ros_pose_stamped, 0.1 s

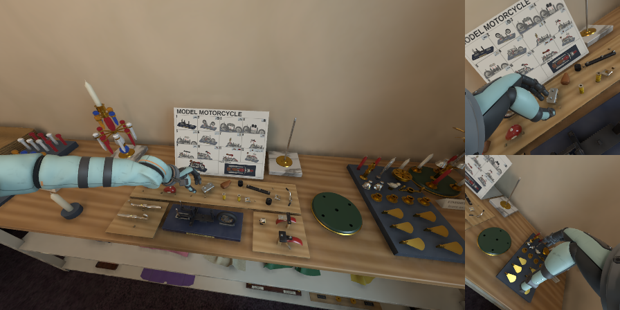R 377 -456 1149, 0 1 -100, 100 0 0, 81, tips 13 -10 103, 18 89 104, 3 90 105. L 510 191 890, -3 -31 -95, -100 5 2, 26, tips 12 -20 105, 20 -58 105, 5 -59 106. Base. Head 6 34. Camera 146 9 1377, 74 9 -66, 11 -99 -1
right_pose: {position: {x: 0.3767, y: -0.4559, z: 1.1487}, orientation: {x: -0.707, y: -0.707, z: -0.001, w: 0.003}}
right_gripper: {position: 0.0806}
right_thumb: {thumb_x: 0.0126, thumb_y: -0.0103, thumb_z: 0.1033}
right_index: {index_x: 0.0178, index_y: 0.0890, index_z: 0.1043}
right_middle: {middle_x: 0.0034, middle_y: 0.0896, middle_z: 0.1053}
left_pose: {position: {x: 0.5102, y: 0.1906, z: 0.8903}, orientation: {x: 0.682, y: -0.714, z: 0.102, w: 0.120}}
left_gripper: {position: 0.0257}
left_thumb: {thumb_x: 0.0125, thumb_y: -0.0204, thumb_z: 0.1047}
left_index: {index_x: 0.0201, index_y: -0.0584, index_z: 0.1051}
left_middle: {middle_x: 0.0050, middle_y: -0.0589, middle_z: 0.1056}
base: {forward: 0.0000, left: 0.0000, turn_left: 0.000}
head: {pan: 0.110, tilt: 0.598}

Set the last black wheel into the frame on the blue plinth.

left_pose: {position: {x: 0.5377, y: 0.2312, z: 0.8863}, orientation: {x: 0.678, y: -0.705, z: 0.139, w: 0.153}}
left_gripper: {position: 0.0262}
left_thumb: {thumb_x: 0.0126, thumb_y: -0.0205, thumb_z: 0.1046}
left_index: {index_x: 0.0201, index_y: -0.0580, index_z: 0.1051}
left_middle: {middle_x: 0.0050, middle_y: -0.0590, middle_z: 0.1056}
base: {forward: 0.0000, left: 0.0001, turn_left: 0.000}
